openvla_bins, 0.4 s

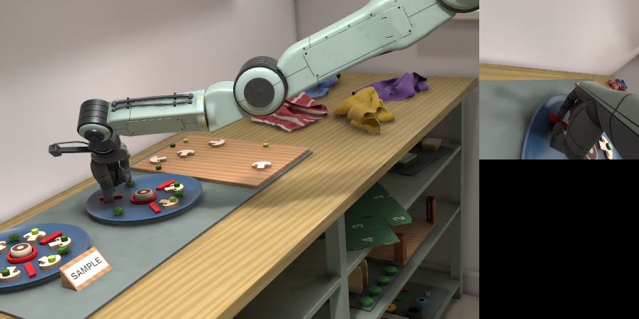R -293 92 1611, 10 93 37, -7 -36 93, 2, tips 22 40 129, 25 67 131, 8 53 80, -14 50 71. Base. Camera 627, -10 -93 -34

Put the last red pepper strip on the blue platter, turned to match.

128 131 129 128 129 128 1 128 128 128 128 128 128 128 128 128 128 128 128 128 128 128
